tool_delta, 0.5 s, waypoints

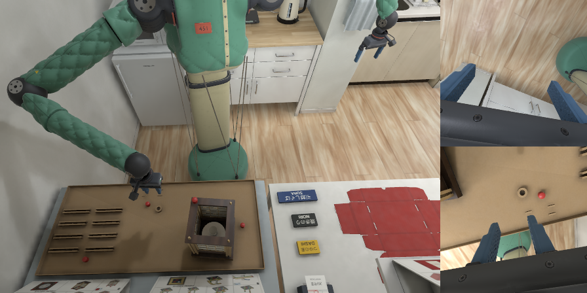R -310 918 422, 0 100 0, -100 0 4, 42. L 778 830 1159, 0 100 0, -97 0 -24, 110. Base. Camera 1146, -3 82 57, 100 3 0

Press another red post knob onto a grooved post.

R476584604500500495500 L500500500500500500500
